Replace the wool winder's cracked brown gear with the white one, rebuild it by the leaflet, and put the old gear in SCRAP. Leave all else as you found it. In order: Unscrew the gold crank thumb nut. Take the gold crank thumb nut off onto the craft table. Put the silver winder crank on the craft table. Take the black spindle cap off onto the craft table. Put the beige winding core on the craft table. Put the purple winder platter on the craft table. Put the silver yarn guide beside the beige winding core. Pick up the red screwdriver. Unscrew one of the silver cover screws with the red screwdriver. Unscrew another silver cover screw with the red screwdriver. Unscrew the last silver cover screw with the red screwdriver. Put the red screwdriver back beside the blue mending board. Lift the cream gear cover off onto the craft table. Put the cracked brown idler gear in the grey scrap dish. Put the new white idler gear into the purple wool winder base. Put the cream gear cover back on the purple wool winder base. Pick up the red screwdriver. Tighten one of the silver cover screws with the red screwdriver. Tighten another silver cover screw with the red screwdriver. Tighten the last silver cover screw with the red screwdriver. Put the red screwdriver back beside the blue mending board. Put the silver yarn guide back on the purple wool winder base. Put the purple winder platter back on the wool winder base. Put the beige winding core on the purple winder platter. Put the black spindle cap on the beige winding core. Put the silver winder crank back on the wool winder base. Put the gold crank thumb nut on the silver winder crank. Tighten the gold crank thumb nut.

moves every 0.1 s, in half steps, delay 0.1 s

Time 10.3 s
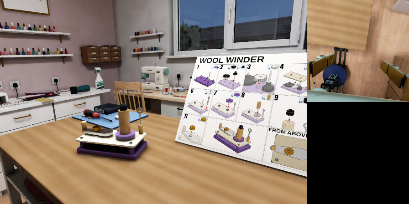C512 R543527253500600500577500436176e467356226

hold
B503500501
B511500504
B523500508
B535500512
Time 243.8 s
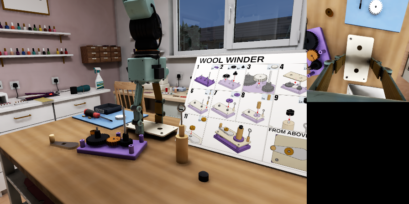C512 R494560424500600499562501578099e466379362

hold
hold
hold
hold
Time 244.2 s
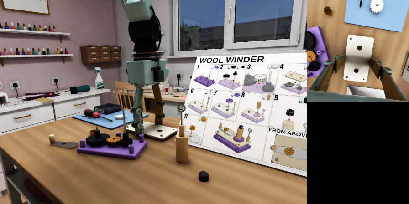C512 R493561424500600500562500578099e466380363

hold
hold
R500502502500500500517
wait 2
R500502500
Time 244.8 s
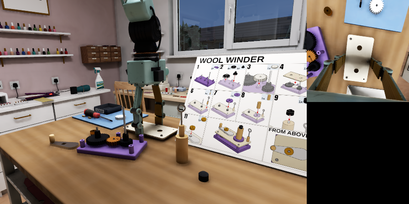C512 R493562424500600500562500578107e466380363

hold
hold
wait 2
R498482496498500498500
R491462488496502496500
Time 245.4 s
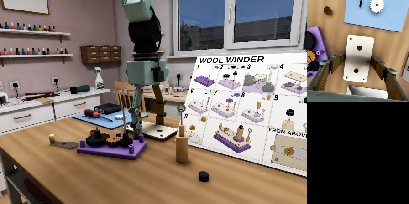C512 R493562424500600500562500578116e466380363

R476444469489502489500
R459444446481504481460
R442452429474504471460
R435462416468506466460
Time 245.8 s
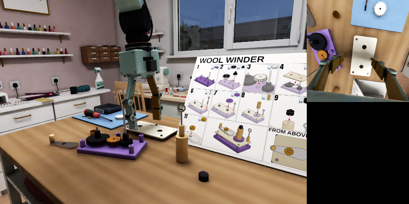C512 R489552418507600494563501577116e458372359

R433474412466506464460
R435482416466506464460
R444488425470506468468
R452494439472504474500
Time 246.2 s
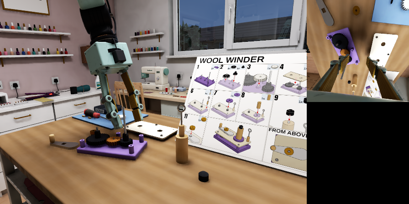C512 R475546400529592475567500575067e438367360

R467498454479504481500
R478500469485504487500
R489502485490502493500
R496502494
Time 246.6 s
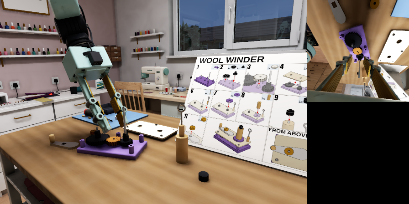C512 R467545390541583463568499573050e427370365

hold
hold
hold
hold
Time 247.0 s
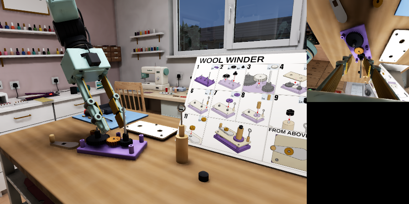C512 R467545389542582461569500573050e426372367

hold
R500516500
R502532500
R502540500
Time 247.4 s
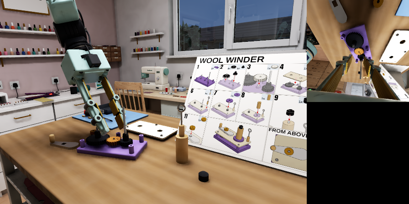C512 R467547389542582461569500573050e426373367

R500536500
R498524500
R500516500
R500506500
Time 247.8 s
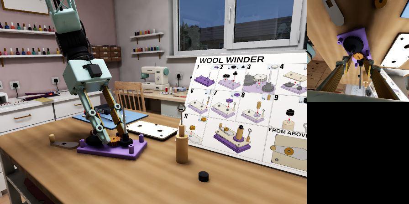C512 R467553389542581460569500573050e426378372

hold
hold
R500500500500500502486
hold
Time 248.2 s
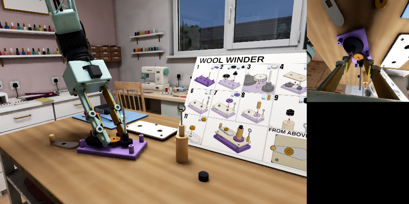C512 R467554389542582460569500573050e426378372

R500500500500500500500
R500500500
hold
hold
hold
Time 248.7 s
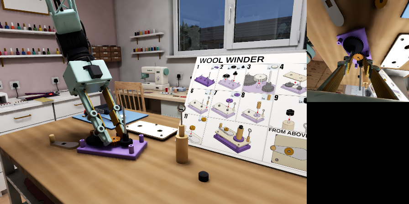C512 R467554389542582460569500573042e427378372

R500500500500500500490
hold
hold
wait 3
R500486500
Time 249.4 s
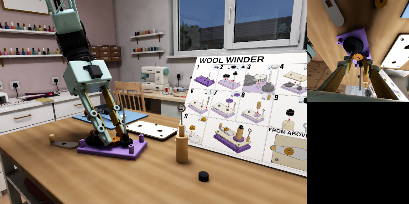C512 R467554389542582460569500573042e427378372

R500472502
R497458510502496502500
R492452529502490504500
R482458563500480506500
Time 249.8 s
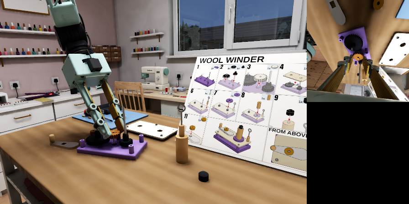C512 R467548391542583462567500574042e426374369

R474470596502468508500
R469484618502462508500
R467490624506458508500
R467498628508454508500
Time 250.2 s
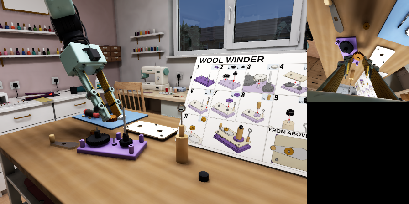C512 R461541411544585472549504587042e421372367

R465500626508454508500
R463502628508454504500
R465504628508454502500
R465504628510452499500
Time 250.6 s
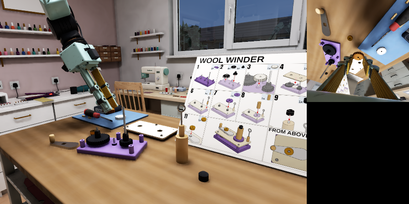C512 R454541437546588488519503598042e415376371

R467508626510452499500
R465510626510452497500
R465510626508452494500
R465510626510454491500
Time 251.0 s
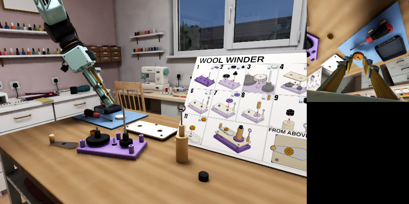C512 R447543464548588506486501599042e410383376

R467512624510456491500
R468514612509460489500
R475516592507466490500
R482514567508474492500
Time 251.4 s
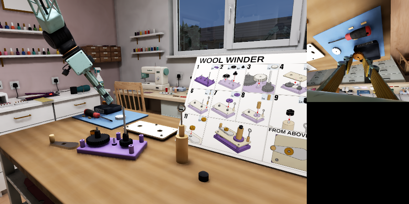C512 R440545487550584521459502591042e405392383

R488512543506482496500
R493508522506490498500
hold
hold
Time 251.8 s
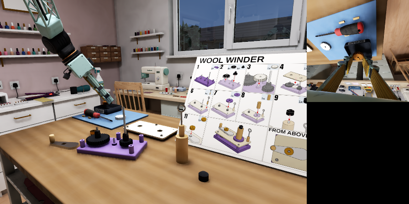C512 R438547495550582528450501587042e403397386

hold
hold
R500500500
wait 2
R500516500
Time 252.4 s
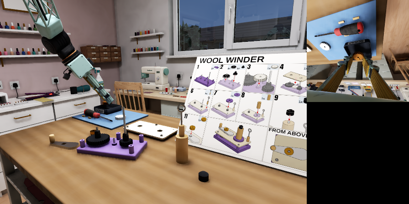C512 R438547495550582529450500586042e403397386

R500532502
R500542502
R498536500
R498524500
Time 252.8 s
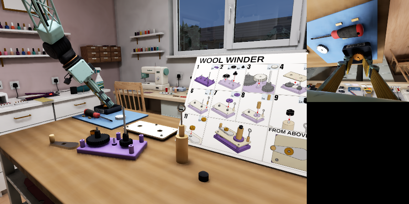C512 R438554496550582528450501587042e403401388

R500516500
hold
hold
hold
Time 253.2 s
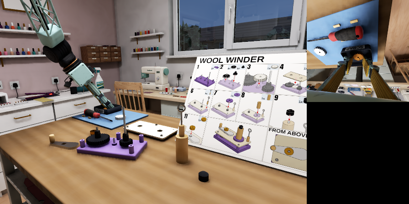C512 R438556496550582529450500587042e402403389

R500500500500500500510
R500500500500500500507
hold
hold
hold
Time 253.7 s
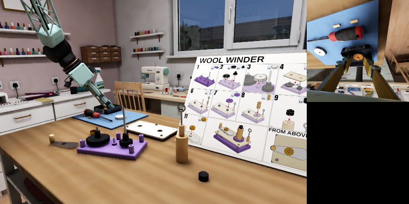C512 R438556496550582529450500587049e402403389

hold
R504478494500502500500
R511456481500506502500
R531442450500516502500
